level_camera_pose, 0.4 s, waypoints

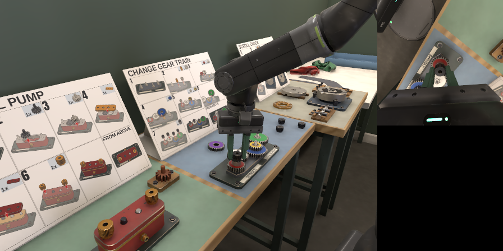R 128 372 619, 0 100 1, -100 0 -2, 26. Camera 442, 0 42 91, 100 1 0
R532593405500600501400500498026

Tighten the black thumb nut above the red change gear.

R533593404500600500442500582000
